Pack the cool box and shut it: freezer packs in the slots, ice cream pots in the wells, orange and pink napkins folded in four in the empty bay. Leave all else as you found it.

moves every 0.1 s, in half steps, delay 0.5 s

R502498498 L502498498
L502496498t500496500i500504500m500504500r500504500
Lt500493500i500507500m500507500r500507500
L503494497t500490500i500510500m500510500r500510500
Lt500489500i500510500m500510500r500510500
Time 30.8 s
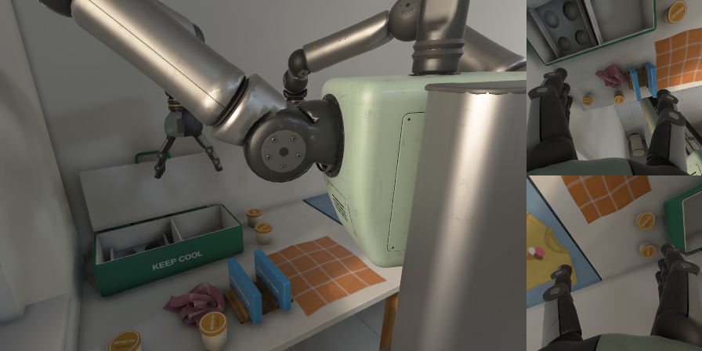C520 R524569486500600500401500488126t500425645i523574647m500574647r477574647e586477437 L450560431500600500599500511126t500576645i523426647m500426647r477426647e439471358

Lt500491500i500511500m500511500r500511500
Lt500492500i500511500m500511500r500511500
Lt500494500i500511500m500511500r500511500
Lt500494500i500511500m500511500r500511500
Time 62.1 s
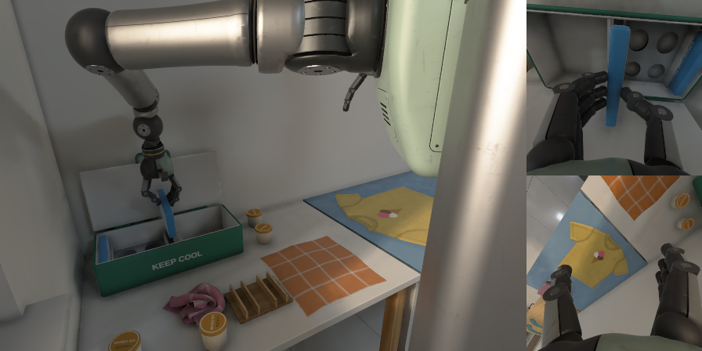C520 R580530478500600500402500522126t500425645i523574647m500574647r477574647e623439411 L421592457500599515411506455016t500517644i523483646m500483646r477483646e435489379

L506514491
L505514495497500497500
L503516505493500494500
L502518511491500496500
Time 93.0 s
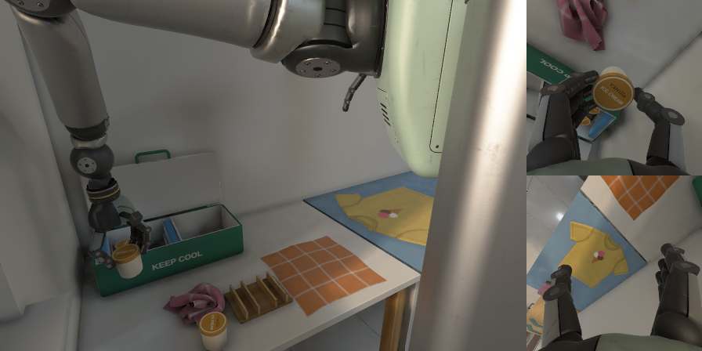C520 R580530478500600500402500522126t500425645i523574647m500574647r477574647e623439411 L416599398505599510445511417054t500536645i523469646m500464647r477471646e440473342

L479504598509486496500
L479504596511486498500
L480502592511486498500
L481502588509488496500
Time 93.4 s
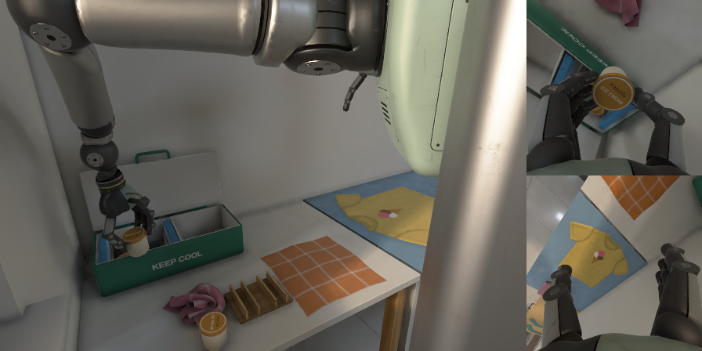C520 R580530478500600500402500522126t500425645i523574647m500574647r477574647e623439412 L411600420508598517454519413054t500536645i523469646m500464647r477471646e436482354

L485500570507490497500
L490500545504492499500
L496498520
L502496502
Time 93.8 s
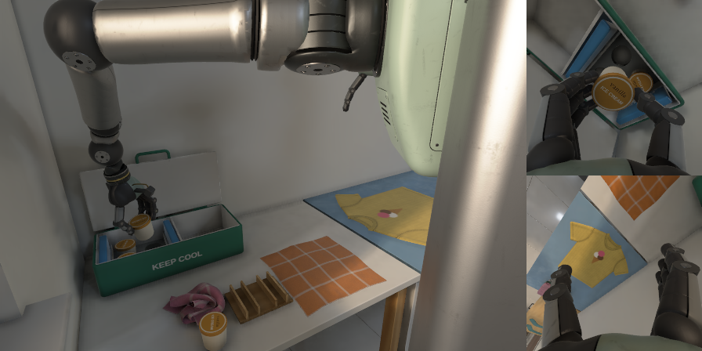C520 R580530478500600500402500522126t500425645i523574647m500574647r477574647e623439411 L406602443509597524464526410054t500536645i523469646m500464647r477471646e435488369

hold
hold
hold
hold
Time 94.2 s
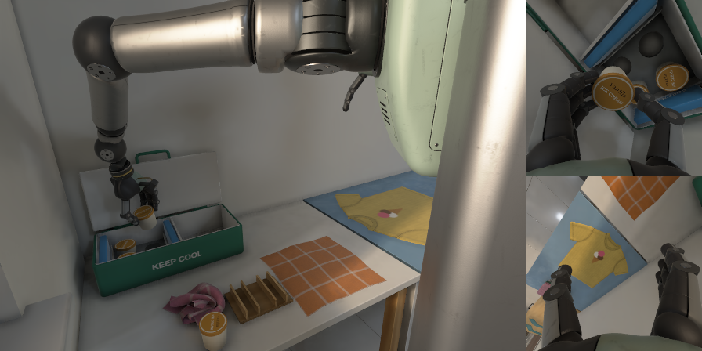C520 R580530478500600500402500522126t500425645i523574647m500574647r477574647e623439411 L403603457510595529471530409054t500536645i523469646m500464647r477471646e436492382

L502518500
L503540503
L503554503
L502556502
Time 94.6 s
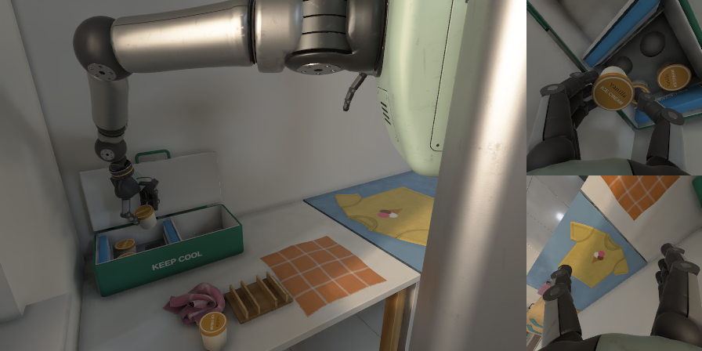C520 R580530478500600500402500522126t500425645i523574647m500574647r477574647e623439411 L403603457509595529471531409054t500536645i523469646m500464647r477471646e436492383

L500554500
L502548498
L503536497500500502500
L503522495
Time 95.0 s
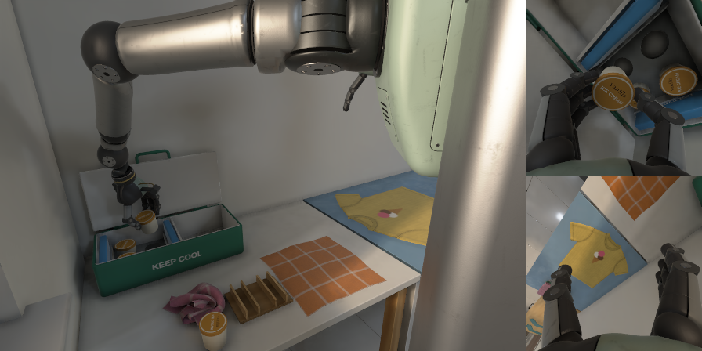C520 R580530478500600500402500522126t500425645i523574647m500574647r477574647e623439411 L404609458510595529471530409054t500536645i523469646m500464647r477471646e436493386

L503516497498500502500
L500514498493500503500
L502514502491500504500
L502510502491500504500
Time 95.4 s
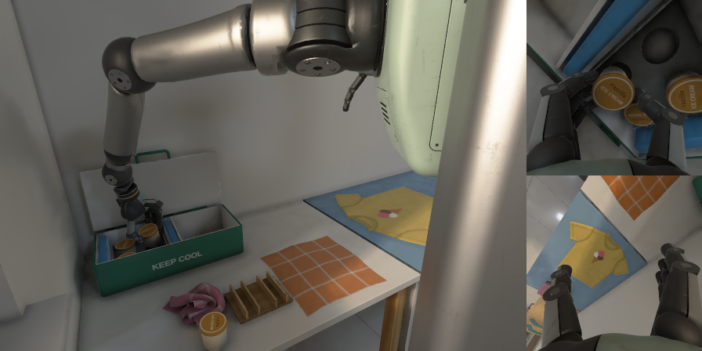C520 R580530478500600500402500522126t500425645i523574647m500574647r477574647e623439411 L404622458510595528471530409054t500536645i523469646m500464647r477471646e439498396

L502504502493500503500
hold
hold
hold
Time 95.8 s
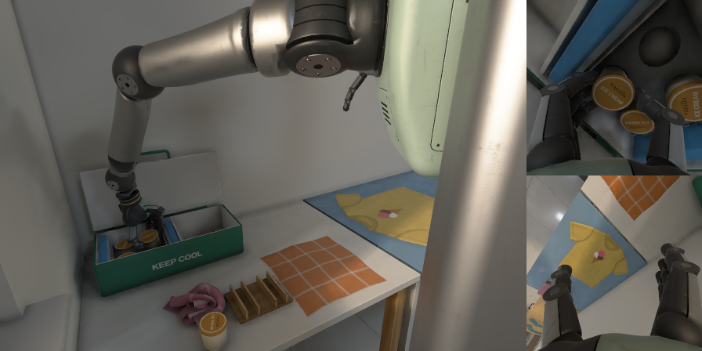C520 R580530478500600500402500522126t500425645i523574647m500574647r477574647e623439411 L404626458508596525470526408054t500536645i523469646m500464647r477472646e441502400

hold
hold
L500498500t500495499i500501500m500505499
L500496498t500499500i500500501m500500501
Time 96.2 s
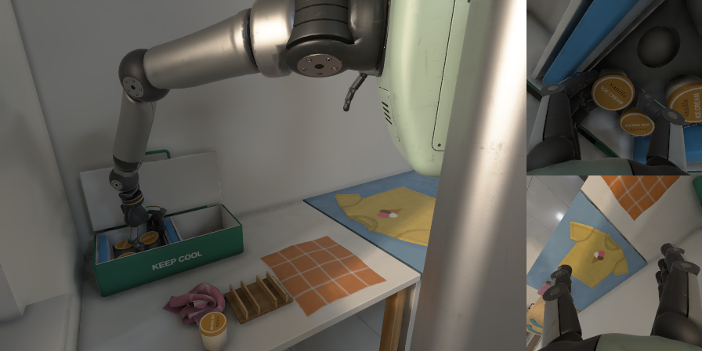C520 R580530478500600500402500522126t500425645i523574647m500574647r477574647e623439411 L404627458507597522470523407054t500536645i523470646m500464647r477472646e442503402

L501496496t500501500i500499500m500499500r500499500
L503496495t500501500r500499500
L503494495t500501500i500499500m500499500r500498500
L502492492t500501500i500498500m500499500r500498500
L502482490t500505500i500494500m500495500r500494500
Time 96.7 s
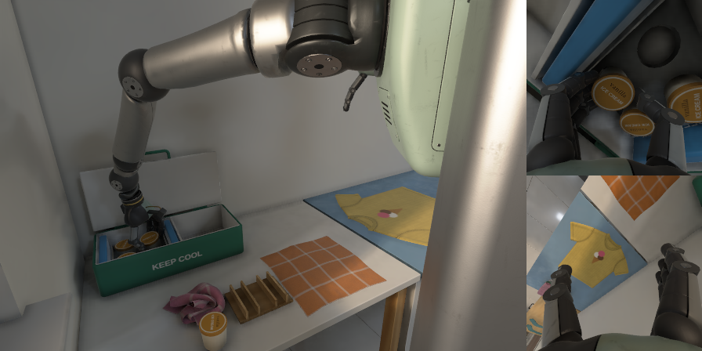C520 R580530478500600500402500522126t500425645i523574647m500574647r477574647e623439411 L404627458507597522470523408054t500536645i523469646m500463647r477472646e442503402

L501468488i500493500m500496500r500491501
L499440484t500503500
L499416475t500501500i500497500m500500499
L511410459498504500500t500503500i500495500m500497500r500495500
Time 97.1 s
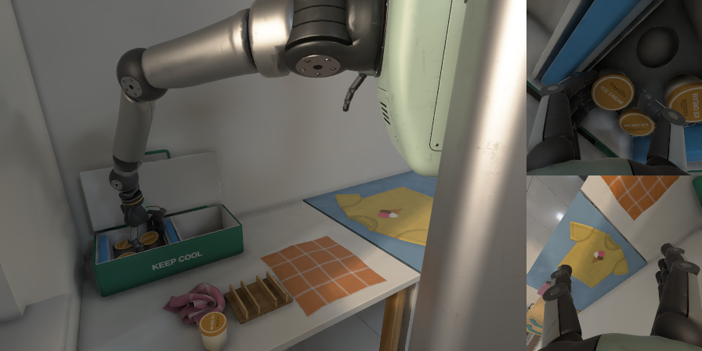C520 R580530478500600500402500522126t500425645i523574647m500574647r477574647e623439411 L404627457507597522470523407058t500537645i523468647m500462647r477471646e442502402

L526420444496508499500t500507500i500493500m500494500r500492500e481460418
L548450430496516501500t500507500i500492500m500493500r500492500
L562480421493522503500m500496500
L570498421495524503500t500503500m500499500
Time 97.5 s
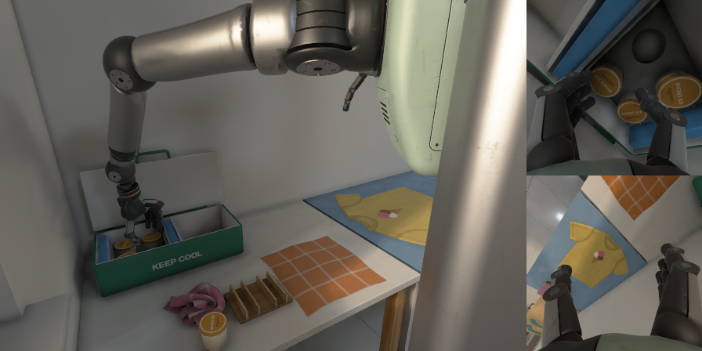C520 R580530478500600500402500522126t500425645i523574647m500574647r477574647e623439411 L403618455506597522470523407065t500541645i523462647m500458647r477462647e439498396

L571504419495524503500
L571506417493522503500
L571504417493522503500
L571504417495524503500e506480452
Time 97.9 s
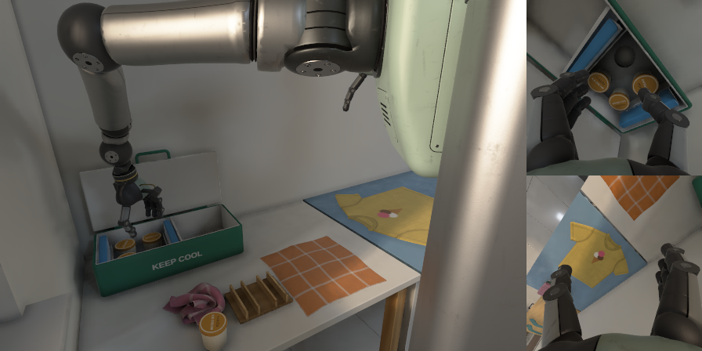C520 R580530478500600500402500522126t500425645i523574647m500574647r477574647e623439411 L410604442507598519461520410076t500546645i523455647m500453647r477455647e435488376

L569504417495522503500
L571504417495522503500
L571504417495524505500
L571504417495524505500
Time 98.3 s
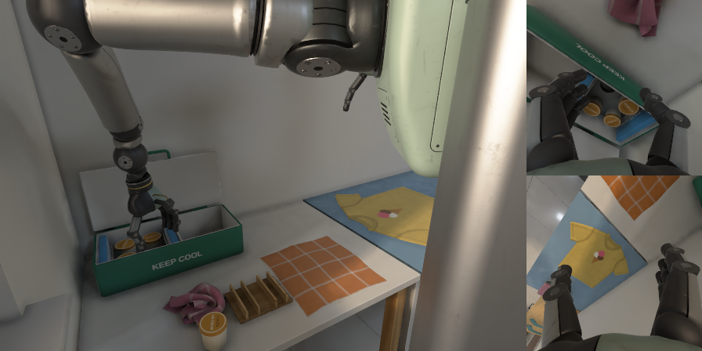C520 R580530478500600500402500522126t500425645i523574647m500574647r477574647e623439411 L426605424506599513445514418078t500548645i523453647m500452647r477454647e435482363

L571502419493522503500e508486473
L571502417493522503500
L571504417495524503500
L569504417495524503500
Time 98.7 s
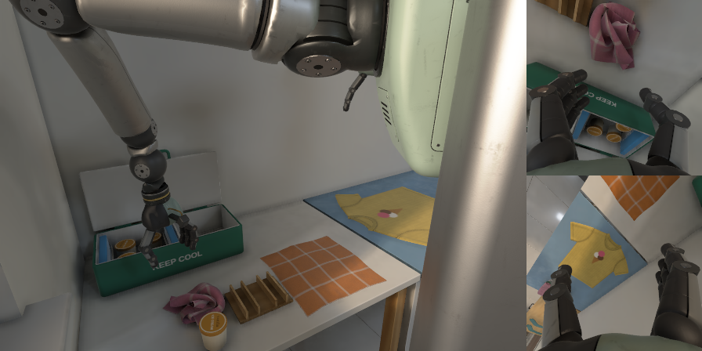C520 R580530478500600500402500522126t500425645i523574647m500574647r477574647e623439411 L441607406505600509431510428078t500548645i523453647m500452647r477454647e437477353

L565504424495522503500e504500493
L552502440495516503500e502502492
L535500459498510502500
L517500477
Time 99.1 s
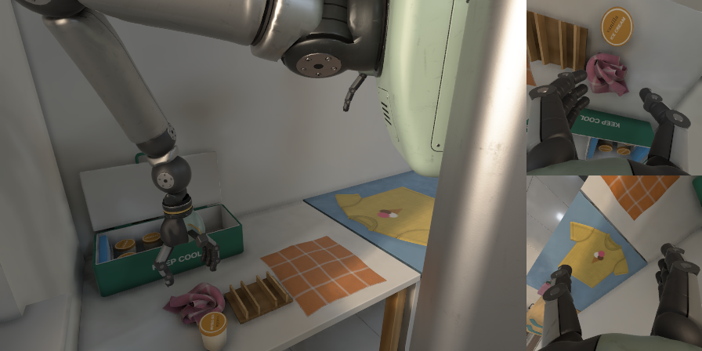C520 R580530478500600500402500522126t500425645i523574647m500574647r477574647e623439412 L456608388502600503419504441078t500548645i523453647m500452647r477454647e439473347

L506500491500502500500
hold
hold
hold
